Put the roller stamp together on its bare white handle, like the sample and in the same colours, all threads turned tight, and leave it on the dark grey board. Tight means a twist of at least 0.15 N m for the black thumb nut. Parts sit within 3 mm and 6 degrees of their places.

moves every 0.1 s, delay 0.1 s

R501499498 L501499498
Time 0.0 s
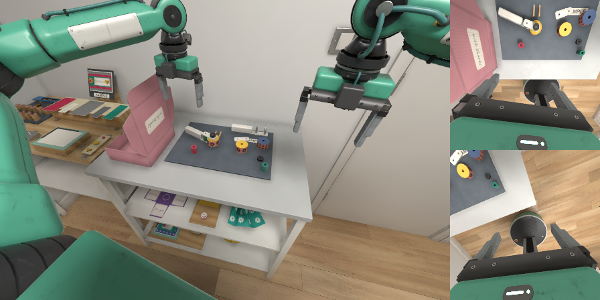C542 R555560326500600500591500460110e627521270 L468568380500600500592500460110e389528333

R500497498 L501496498
R500491499e500493501 L500490499e502491501
R500483499e500484501 L500482499e502483501
R501476498e500479501 L501475498e502478502
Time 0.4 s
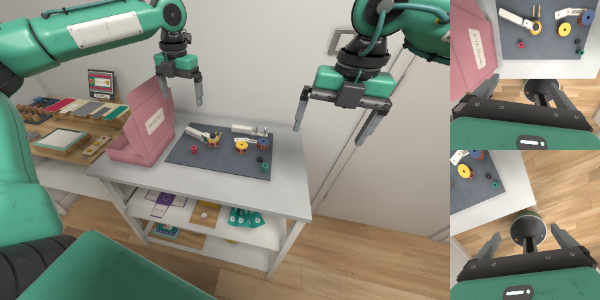C542 R555560326500600500591500460110e627522269 L468568380500600500592500460110e389528333

R501472498e499478501 L501472498e503477502
R501475499e499479501 L501475499e502478501
R500479499e499481501 L500479499e502480501
R500482498e500483501 L500481499e502481501
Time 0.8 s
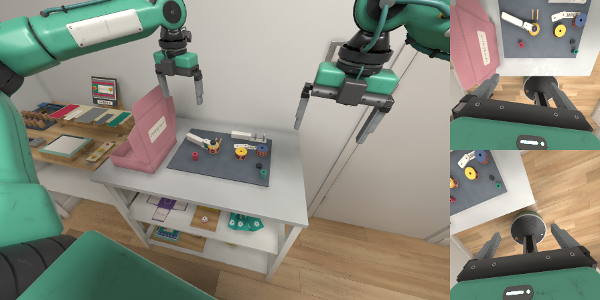C542 R555558326500600500591500460110e627520270 L468567380500600500592500460110e390527333

R501481498e500483501 L500480498e502481502
R501481498e500482501 L501480498e502481502
R501484498e501483501 L501484498e501482502
R501492498e501490502 L501492498e501488502
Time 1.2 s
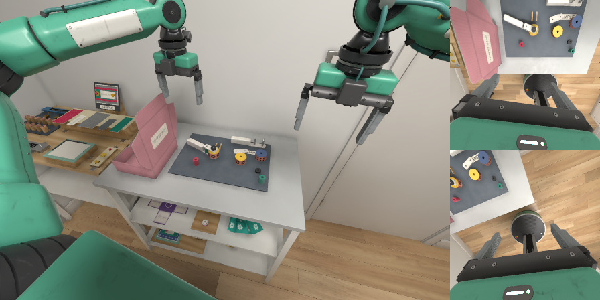C542 R555559326500600500591500460110e627520269 L468567380500600500592500460110e389527333

R500498499
L500499499
hold
hold
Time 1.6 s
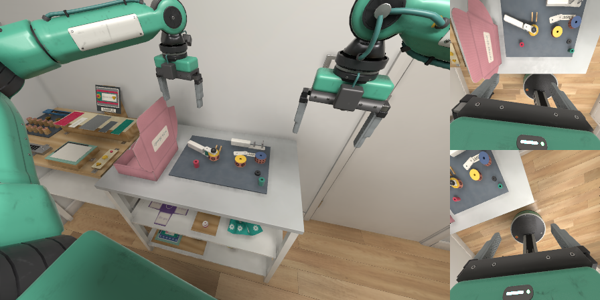C542 R555561326500600500591500460110e627521270 L468569380500600500592500460110e389528333

R501498498
B502498506
B506495518
B511491532
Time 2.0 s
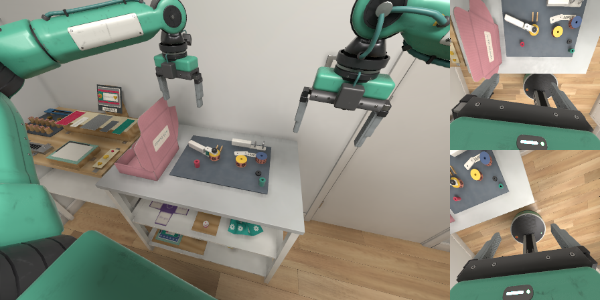C542 R555560326500600500591500460110e628521270 L468568380500600500592500460110e389528333

B515487545
B519484556
B522482565
B524481570
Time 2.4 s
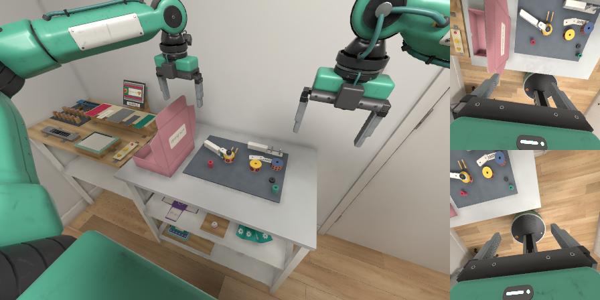C542 R555561326500600500591500460110e627521270 L468569380500600500592500460110e389528333

B524480573
B524481572
B523482568
B520483560
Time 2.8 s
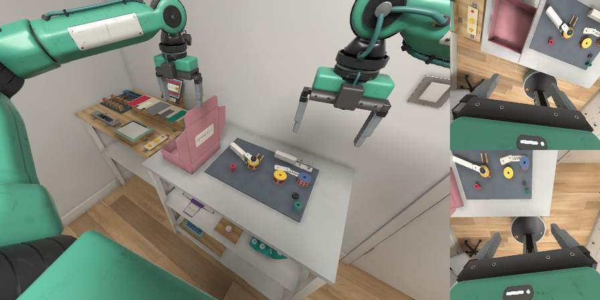C542 R555560326500600500591500460110e627521270 L468569380500600500592500460110e389528333

B516486551
B513489539
B508493525
hold
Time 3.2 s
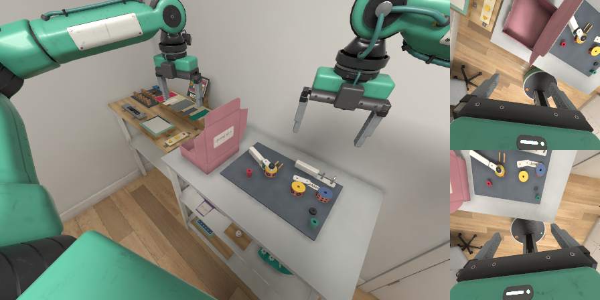C542 R555560326500600500591500460110e627521269 L468569380500600500592500460110e389528332

hold
hold
hold
hold
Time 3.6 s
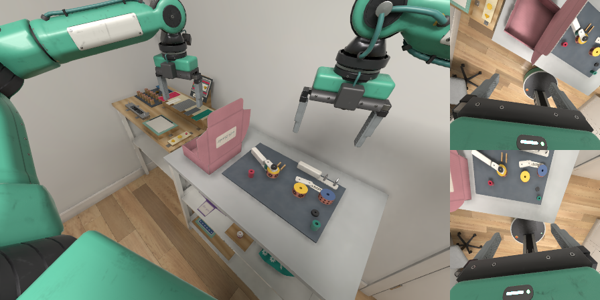C542 R555560326500600500591500460110e627521270 L468568380500600500592500460110e389528333

R504506503
R507512507500500500491
R512523514500499500500
R516533521500499500487
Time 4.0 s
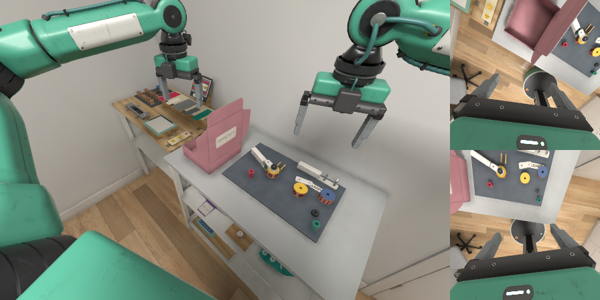C542 R558566330500600500592500460101e628524271 L468568380500600500592500460110e389528333

R520539525500499500500
R520540526501499500492
R520541526501499500500e502522507
R520542525501499500495
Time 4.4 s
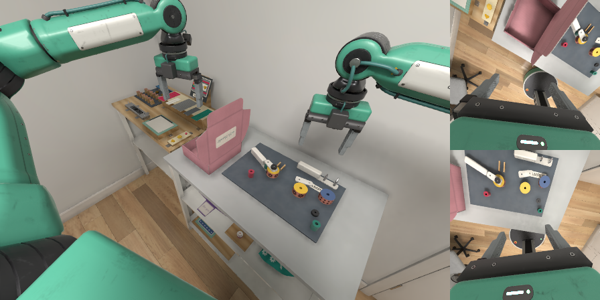C542 R566584342500600499592500462087e630535274 L468569380500600500592500460110e389528333

R519543524501499500500
R517544522501499500495
R515546519
R512548516500499500497
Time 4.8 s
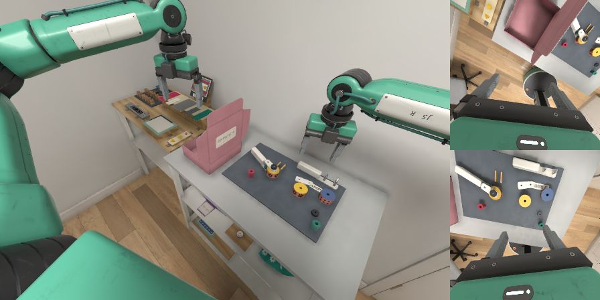C542 R573601351500600500593500463077e630543277 L468568380500600500592500460110e389528333

R510550512
R508551509e495526508
R506552506e496524505
R503551503
